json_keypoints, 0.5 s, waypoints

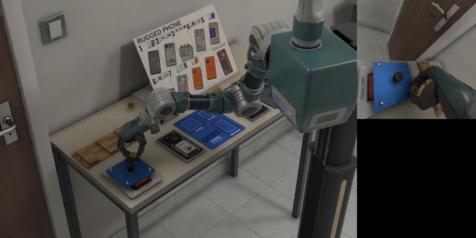R 465 -296 54, 0 0 -100, 94 -35 0, 18, tips 13 29 124, 24 62 125, 6 63 126, -10 42 57, -22 42 51. Base. Camera 743 1048 1205, -25 -76 -60, -94 33 -2
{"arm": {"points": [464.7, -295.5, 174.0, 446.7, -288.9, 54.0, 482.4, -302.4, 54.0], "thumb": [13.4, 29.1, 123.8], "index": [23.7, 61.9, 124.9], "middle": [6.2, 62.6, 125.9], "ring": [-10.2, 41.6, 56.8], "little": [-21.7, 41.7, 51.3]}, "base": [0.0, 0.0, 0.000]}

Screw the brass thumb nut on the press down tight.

{"arm": {"points": [464.7, -295.7, 175.6, 455.5, -289.7, 55.6, 472.8, -305.2, 55.7], "thumb": [18.0, 44.3, 119.6], "index": [21.8, 53.4, 122.0], "middle": [5.9, 52.2, 121.1], "ring": [-10.2, 42.7, 55.7], "little": [-21.0, 41.0, 51.8]}, "base": [-0.3, 0.0, 0.000]}
